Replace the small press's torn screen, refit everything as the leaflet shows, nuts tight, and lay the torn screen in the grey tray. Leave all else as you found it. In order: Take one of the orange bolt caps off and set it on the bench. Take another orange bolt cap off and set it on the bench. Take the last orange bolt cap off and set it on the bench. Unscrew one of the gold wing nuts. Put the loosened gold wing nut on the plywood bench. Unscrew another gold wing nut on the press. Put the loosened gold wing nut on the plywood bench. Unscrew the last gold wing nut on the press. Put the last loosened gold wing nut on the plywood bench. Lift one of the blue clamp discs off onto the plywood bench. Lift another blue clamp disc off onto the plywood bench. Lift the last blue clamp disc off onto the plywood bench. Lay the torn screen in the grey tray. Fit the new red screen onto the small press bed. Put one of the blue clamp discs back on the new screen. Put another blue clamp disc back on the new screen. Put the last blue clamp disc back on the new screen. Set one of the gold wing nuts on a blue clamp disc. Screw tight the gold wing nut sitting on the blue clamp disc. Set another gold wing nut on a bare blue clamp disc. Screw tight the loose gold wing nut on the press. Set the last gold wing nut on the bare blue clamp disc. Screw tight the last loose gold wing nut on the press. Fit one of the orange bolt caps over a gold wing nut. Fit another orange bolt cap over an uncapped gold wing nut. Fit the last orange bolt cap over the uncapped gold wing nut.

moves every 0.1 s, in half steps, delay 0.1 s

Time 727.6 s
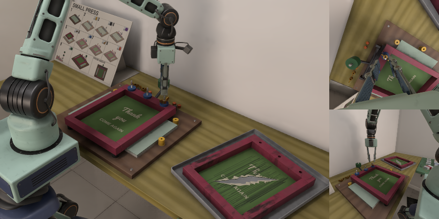C534 R502669538500600500511500401032e431560506

R481492540500436500500
R483498543500428500500e501504503
R481500548500426500500e502506507
R476500555500426500500e504506508
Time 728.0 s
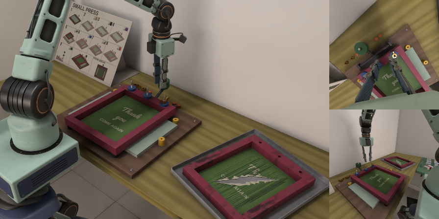C534 R498667547500600500555500416032e430560506

R476498555500426500500e506508508
R475500557500426500500e506510508
R475502557500424500500e507510511
R475500557500426500500e506512513
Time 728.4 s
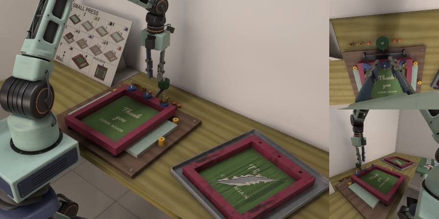C534 R493667560500600499591500459032e431561508

R475500557502426501500e508512513
R475500557502424501500
R476500555500426500500
R476502555500426500500
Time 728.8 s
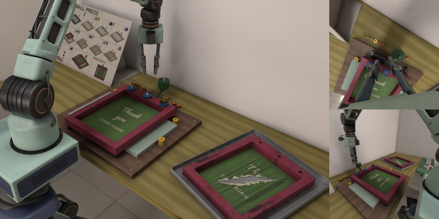C534 R487667572500600500599500514032e433564511

R477506553500426500500
R479512546502426501500
R483520541502430501500
R485540537500450500500
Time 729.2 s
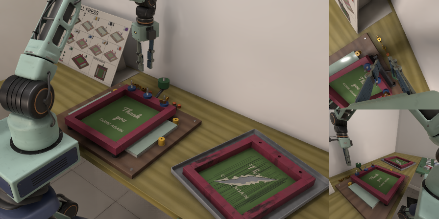C534 R482670584500600500572500569032e436570515

R486564533500472500500
R491584520
R497592508
R500576500e503530520
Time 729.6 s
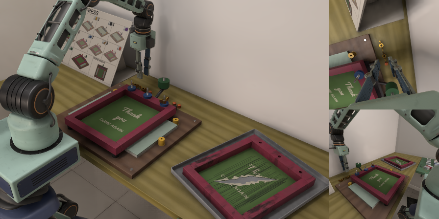C534 R480686588500600499563501578032e439578522

R502548501
R500520500
hold
hold
